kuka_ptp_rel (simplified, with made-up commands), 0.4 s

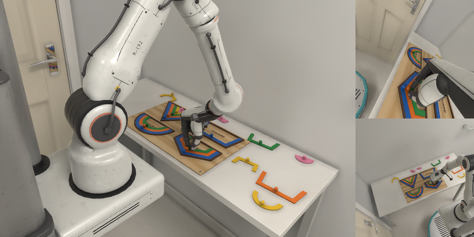R joints 11 27 126 45 54 -152, 470 63 32, -4 3 -100, 21 98 2, 0, tips 21 50 176, 23 77 178, 9 64 90, -14 60 80, -31 60 73. Torso joints 551. Base. Camera -235 -553 690, 62 60 -51, 71 -70 3

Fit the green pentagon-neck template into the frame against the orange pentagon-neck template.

GRIP(5.1)
SET_thumb({thumb_x -1.2, thumb_y -11.2, thumb_z 2.2})
SET_index({index_x -2.0, index_y 11.2, index_z 2.6})
